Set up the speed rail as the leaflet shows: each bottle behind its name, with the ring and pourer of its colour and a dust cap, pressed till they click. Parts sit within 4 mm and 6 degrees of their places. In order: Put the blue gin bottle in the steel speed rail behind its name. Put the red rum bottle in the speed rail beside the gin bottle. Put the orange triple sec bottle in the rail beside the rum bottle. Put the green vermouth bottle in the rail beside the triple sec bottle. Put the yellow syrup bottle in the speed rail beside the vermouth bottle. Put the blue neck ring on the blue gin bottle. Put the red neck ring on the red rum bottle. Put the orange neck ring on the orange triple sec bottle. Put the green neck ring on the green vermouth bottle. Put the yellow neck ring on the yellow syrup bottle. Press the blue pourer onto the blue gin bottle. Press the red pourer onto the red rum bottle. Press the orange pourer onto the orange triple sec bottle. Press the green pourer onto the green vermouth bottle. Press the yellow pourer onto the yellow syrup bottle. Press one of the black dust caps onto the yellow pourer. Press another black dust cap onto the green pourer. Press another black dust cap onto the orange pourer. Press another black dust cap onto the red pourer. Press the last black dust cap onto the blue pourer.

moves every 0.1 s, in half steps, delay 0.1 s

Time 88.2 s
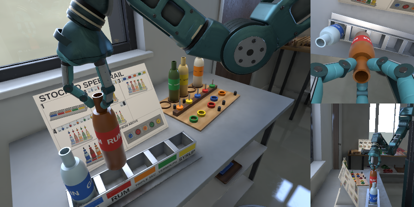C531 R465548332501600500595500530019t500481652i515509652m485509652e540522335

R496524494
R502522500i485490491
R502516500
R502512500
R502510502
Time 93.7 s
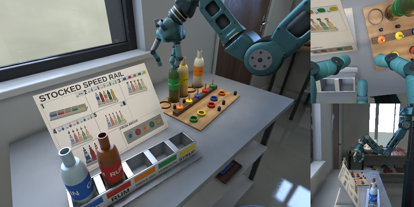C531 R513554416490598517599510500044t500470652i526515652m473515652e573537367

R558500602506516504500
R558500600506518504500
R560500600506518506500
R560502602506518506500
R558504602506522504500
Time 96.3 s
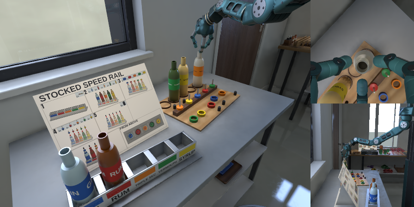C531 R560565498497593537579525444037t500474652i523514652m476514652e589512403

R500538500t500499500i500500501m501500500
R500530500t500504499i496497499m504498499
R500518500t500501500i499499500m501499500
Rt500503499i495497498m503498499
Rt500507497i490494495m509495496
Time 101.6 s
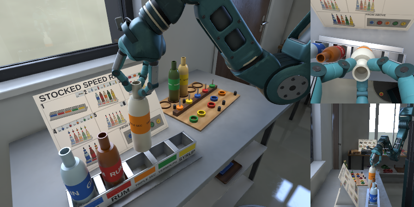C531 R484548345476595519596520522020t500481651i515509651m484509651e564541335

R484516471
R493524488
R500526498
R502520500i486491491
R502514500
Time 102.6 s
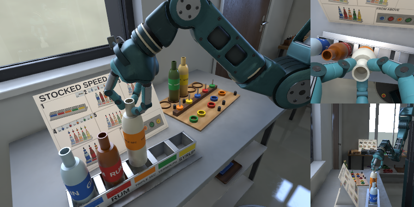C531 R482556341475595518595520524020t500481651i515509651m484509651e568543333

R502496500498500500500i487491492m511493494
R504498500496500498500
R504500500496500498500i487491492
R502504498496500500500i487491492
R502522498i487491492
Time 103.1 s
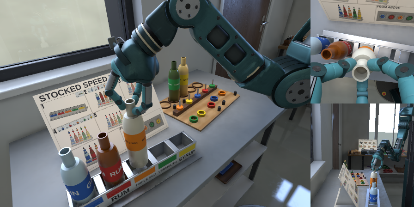C531 R482557341476596515595520523020t500481651i515509651m484509651e568543334

R502540500i487491492
R504554500i487491492m511493494
R502558500i487491492m511493494
R502546500i487491492m511493494
R502530500i487491492m511493494
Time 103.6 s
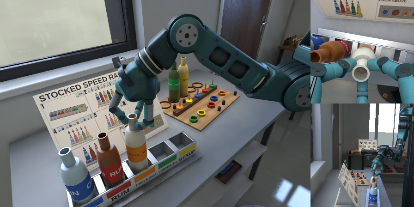C531 R483570341476596515595520523020t500481651i515509651m484509651e574545334

R502512500i487491492m511493494
Ri487491492m511493494
Ri487491492m511493494
Ri487491492m511493494
Ri487491492m511493494
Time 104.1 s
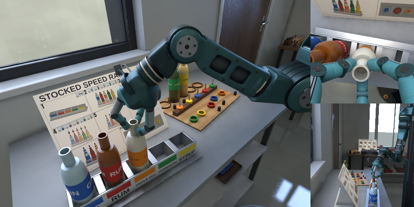C531 R483572341476596515595521523020t500481651i515509651m484509651e575545334

Ri487491492m511493494
R502498500i487491492m511493494
Ri487491492m511493494
R504500500i487491492m511493494
Ri487491492m511493494
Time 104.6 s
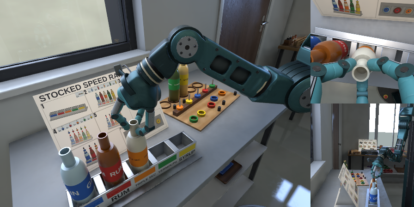C531 R483573341476596515595521523020t500481651i515509651m484509651e575546334

R502498500i487491492m511493494
R502500500i487491492m511493494
R502506500t500508497i490493494m508494496
Rt500503499i496497498m503498499
Rt500499500i501500500m499500500
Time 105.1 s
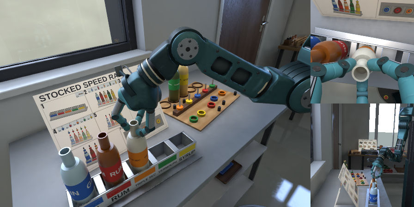C531 R483573341475596515595521523021t500480652i516509651m484509651e575546334

R502500500t500499500m499501500
R500498500t500499500i501501500m498501500
R500484500t500498500i502501500m498501500
R500466500t500494499i506504500m495503500
R502440504t500491500i508505501m493504501
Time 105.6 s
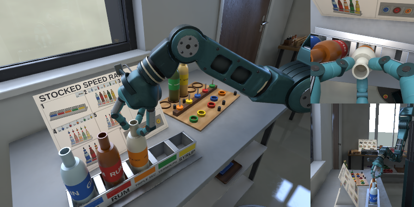C531 R483570341475596515595521523029t500476652i519511651m481511651e574545334

R505424514t500493500m494504501
R511436543500500498500t500497501
R518460575498502496500m498501501
R525480596i501501500
R528486606500502498500m499501500
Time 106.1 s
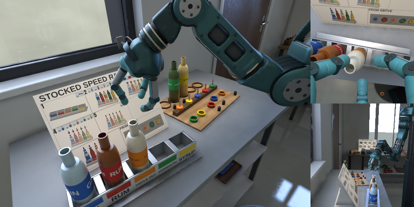C531 R487557354477596514595520522043t500469653i525515652m475515652e570543339

R530490608500502498500
R530492606500502498500
R532494606500502498500
R532494606500502498500
R532496604500502496500
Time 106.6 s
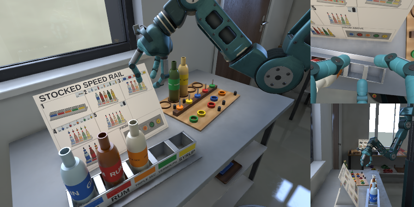C531 R495555382478597514596519521044t500470653i526515652m474515652e570542351

R532498606
R534498606500500498500
R534498606500500498500
R534500606
R534500606500500498500
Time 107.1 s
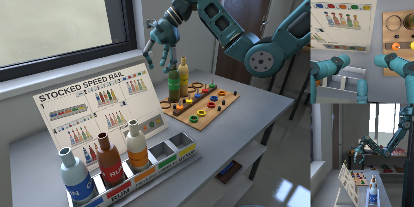C531 R503554410480597513596517520044t500470653i526515652m474515652e571537366

R534498606500500498500
R532498606500500498500
R534500606500500498500
R534500606500500498500
R534502604500500498500
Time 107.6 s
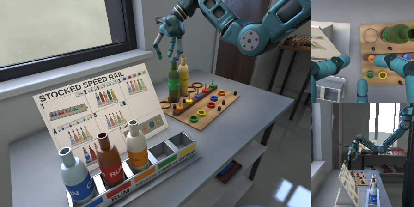C531 R512555437482598512597515520044t500470653i526515652m474515652e572527382

R534508602500500498500
R531518592500498498500
R524528576
R513534545
R505534518
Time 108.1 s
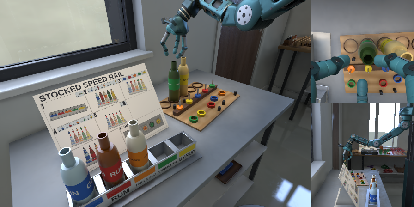C531 R519560458483598511597514521044t500470653i526515652m474515652e574514396

R502522502502500500500
R500508498
R500502498
hold
hold
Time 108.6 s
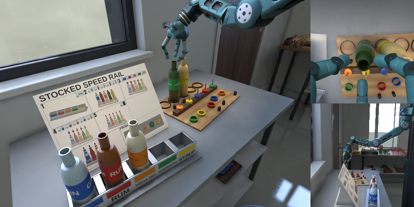C531 R519563458483598512597514521044t500470653i526515652m474515652e574514396

hold
hold
R498500498
hold
hold
hold
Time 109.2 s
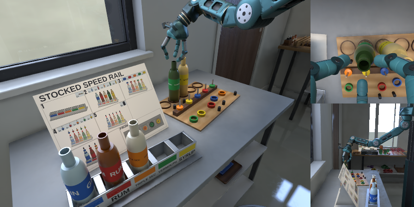C531 R519563458483598512597514521044t500470653i526515652m474515652e574514396

R504508500t500505500i496498500m504498500
R506518500
R504534500t500505500
R502542500t500502500
R500538500t500506498i493496498m507496498
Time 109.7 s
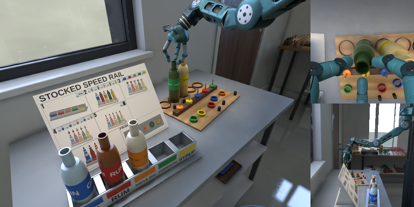C531 R520569458483598512597514521035t500475653i522513652m478513652e574515395

R500526500t500501500i499500500m501500500
R500512500t500506498i494496498m506497498
Rt500498501i502501501m499501501
hold
Ri500500501m499500501
Ri497498501m503498501
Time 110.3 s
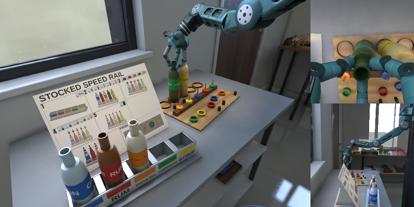C531 R520572458483598512597514521030t500477652i520511652m480511652e574515395

hold
Ri496498500m504498500
Ri495497500m505497500
Ri499500500m505497500
Rt500505498i493496496m506496496
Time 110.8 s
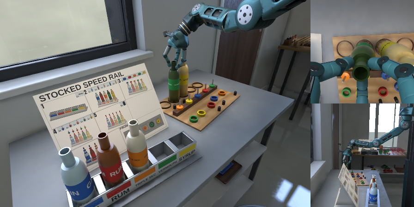C531 R520572458483598512597514521024t500476652i516510654m485509653e574515395

Rt500510496i487492492m512493492
Rt500514494i482489489m517490489
Rm516491490
R500496500t500508497i488493494m510494495
R500488500
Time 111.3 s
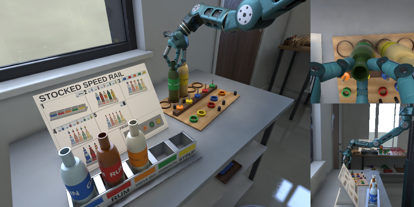C531 R520573458483598512597514521020t500478652i515509652m487508651e574515395

R500478500
R500456500t500510496i486492493m512493494
R500438496t500512495i485491491m513492492
R501420484502502500500t500513494i483490490m515492491
R501418464500504500500
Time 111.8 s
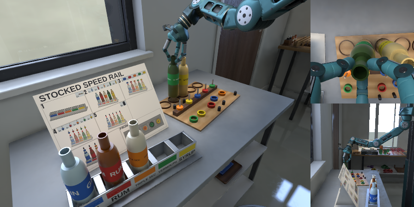C531 R520561457483598512597514521020t500478652i515509652m487507652e574516394

R503432436500506498500t500513494
R502450414498510498500
R500462396498512498500
R500468390498512498500
R496474388498510498500
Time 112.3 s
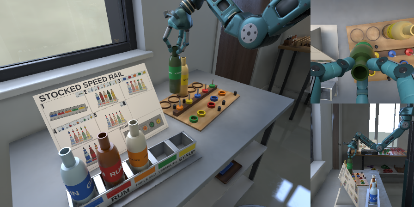C531 R520549436486598513598513513019t500478652i515509652m487507651e575529381

R492478388498508498500
R488484387498502498500
R482492387498496498500
R478498389496494498500
R474500390496492498500
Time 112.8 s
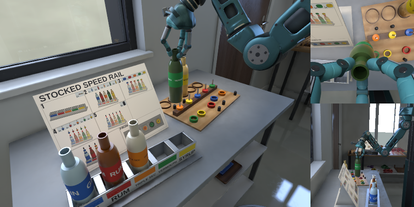C531 R516546407487598512599512511019t500478652i515509652m487507651e573537367

R472502390498492498500
R472502390498492498500
R472502390498494498500
R470500390498496498500m513492492
R466498392
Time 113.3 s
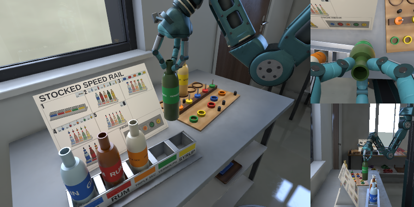C531 R509547379488599510598510517019t500478652i515509652m487507651e570541353

R464498394498502498500
R467496404498504498500
R472496416498504500500
R479502437498504500500
R487510457
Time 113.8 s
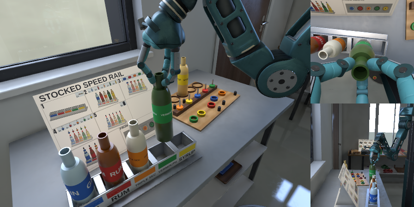C531 R501548355490599509599509514019t500479652i515509652m487507651e567542342

R492520479
R497526492
R502524500
R502518500
R502512500
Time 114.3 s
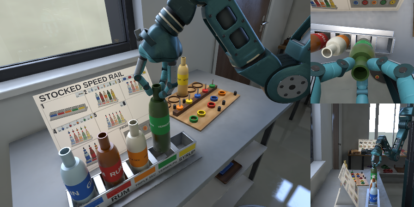C531 R500554353490599509599509514019t500479652i515509652m487507651e570543340

R502510500
hold
hold
hold
hold
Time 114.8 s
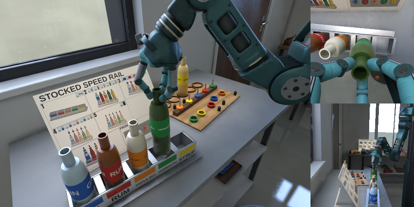C531 R500556353490599509599509514019t500479652i515509652m487507651e571544339

R502500500500500502500
R504504500502500504500
R504506500502500504500t500514493m512492493
R504508500502500504500
R502524500
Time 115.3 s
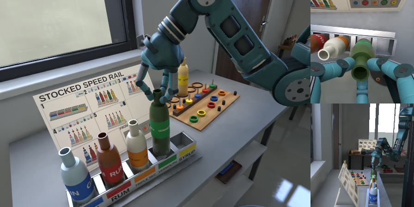C531 R500558353488599510598511514019t500479651i515509652m487508652e574545339

R502542500500500502500
R502556500
R502556500
R502546500
R500528500
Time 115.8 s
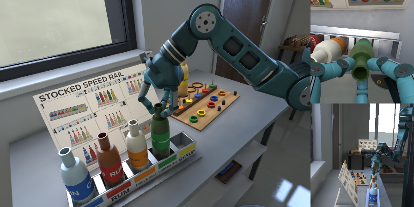C531 R500571353487599510598511514019t500479651i515509652m487508652e582547337

R500512500
hold
hold
hold
hold
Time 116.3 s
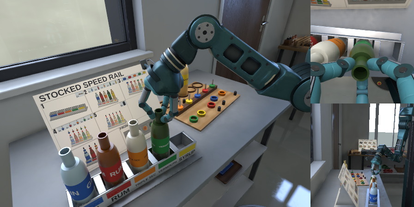C531 R500573353487599510598511514019t500479651i515509652m487508652e583548337

hold
hold
R502498498
hold
hold
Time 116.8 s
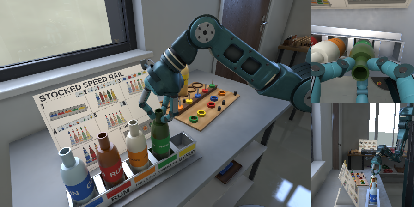C531 R500573353487599510598511514019t500479651i515509652m487508652e583548337

R502498500
R502500500
R502502500
R502506500t500510495i487493492m509494495
R502504500t500504499i495497498m503498499
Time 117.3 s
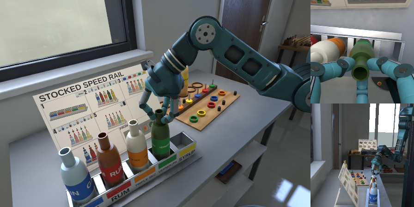C531 R500574353487599510598512514019t500479651i515509652m487508652e583548337

R502502500t500499500i501500500m499500500
Rt500499500i501501500m499501500
R500498500t500499500i502501500m498501500
R500484500t500499500i502501500m498501500
R500466502t500495500i506504500m494504500
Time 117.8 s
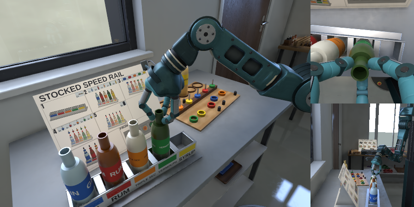C531 R500573353487599510598512514025t500476652i517510652m485509652e583548337

R502440506t500490500i509505500m490506500
R507424516t500492500
R515434543500502500500t500497500
R525458572500504500500t500502500m497502500
R535476594500504500500
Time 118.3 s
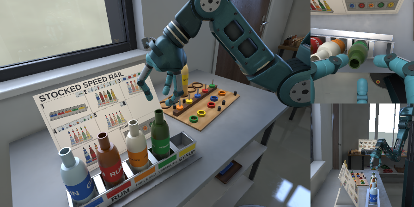C531 R503558361486599510598512512044t500468652i526515652m475515652e577546341

R538482603500504500500
R536486608502506500500
R534490606502508500500
R532494606502508500500
R530496606502510500500
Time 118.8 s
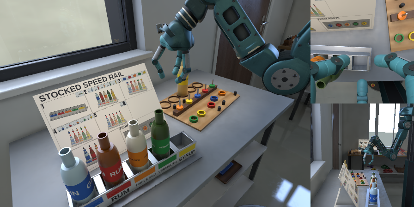C531 R513555388486598512599513507044t500469652i526515652m474515652e577544352

R530498606502510500500
R530500608502510500500
R528500608502510500500
R526500606502510500500
R526500606
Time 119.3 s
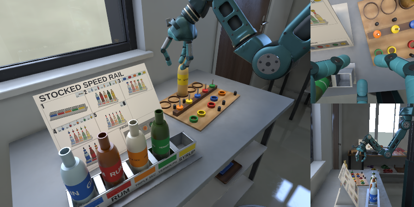C531 R520555416488598513599513498044t500469652i526515652m474515652e577539366

R526502606
R528504608502498502500
R528504608502494502500
R526504608502492502500
R524506609502492502500
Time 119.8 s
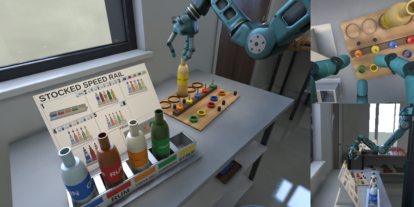C531 R527556444486598514599513501044t500469652i526515652m474515652e579529383

R524508609502492500500
R524506607502490500500
R521510595502492502500
R518518579502494502500
R510528547
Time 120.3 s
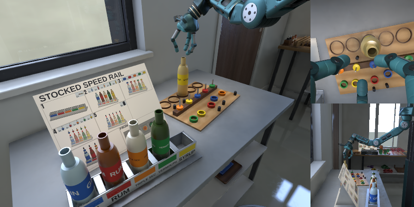C531 R533559469485598513599514508044t500469652i526515652m474515652e580511401

R503530518
R500522500
R500508498502500500500
hold
hold
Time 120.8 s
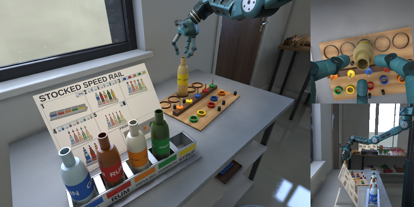C531 R533563472485598514599514509044t500469652i526515652m474515652e580508403

R500508500502500500500t500504500i496498500m503498500
R498518500
R498534500t500504500i496498500
R498540500t500504500i497498500m503498500
R500538500t500502500i497498499
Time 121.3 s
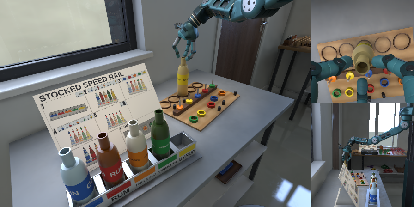C531 R533569472485598515599514509035t500475652i522513652m477513652e580508403

R500526500t500506498i491495496m508495497
R500512500t500500501i499500500m501500500
R500504500t500504499i495497498m505497498
Rt500507497i491495496m509495496
Rt500501501i501500502m499500502
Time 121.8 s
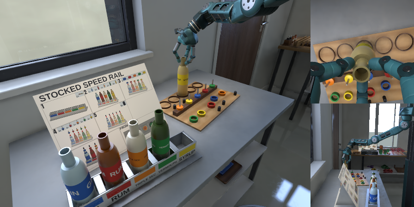C531 R533573472485598515599514509022t500480651i516509650m484509650e580507403

Rt500499501i502501502m498501502
Rt500504499i495497498m504497499
Rt500512495i485491492m514492493
R500498500t500513494i484490491m516491491
R500490500t500510496i488493494m512493494
R500478500t500507497i491494496m509495496
R500456500t500508497i490494495m510494495
